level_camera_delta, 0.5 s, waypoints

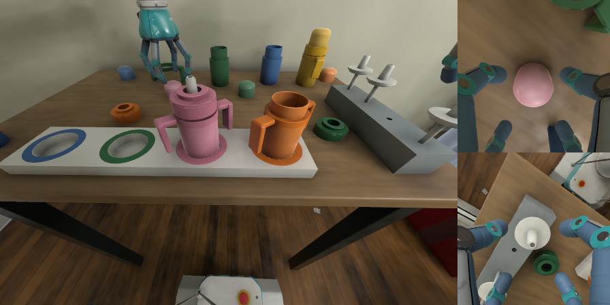R 297 57 176, 0 100 0, -98 0 22, 69, tips 0 -42 123, 41 0 123, 0 41 123, -42 0 123. L -159 140 442, 0 100 0, 9 0 100, 71, tips 0 42 123, 43 0 123, 0 -42 123, -43 0 123. Base. Camera 1001, 0 71 71, 100 0 0

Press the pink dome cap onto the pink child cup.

R500500500500500500501t500500500i500500500m500501500r500500500 L500529500500500500483t500491500i491500500m500509500r509500500
